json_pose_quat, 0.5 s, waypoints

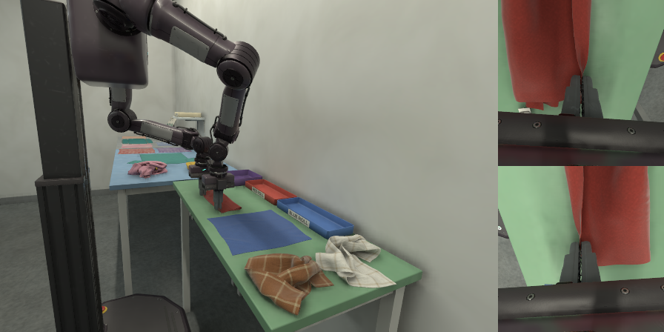R 358 -79 17, 0 1 -100, 100 0 0, 2. L 352 104 15, 0 0 -100, -100 0 0, 2. Base. Camera 60 -936 365, 43 88 -21, 90 -43 3
{"right": {"position": [0.358, -0.079, 0.017], "rotation": [0.003, -0.708, -0.707, -0.001], "gripper": 0.002}, "left": {"position": [0.352, 0.104, 0.015], "rotation": [0.003, 0.707, -0.707, 0.000], "gripper": 0.002}, "base": [0.000, 0.000, 0.000]}

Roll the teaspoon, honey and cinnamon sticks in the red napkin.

{"right": {"position": [0.350, -0.080, 0.023], "rotation": [-0.038, -0.707, -0.705, -0.040], "gripper": 0.000}, "left": {"position": [0.346, 0.105, 0.023], "rotation": [-0.041, 0.706, -0.706, 0.039], "gripper": 0.003}}
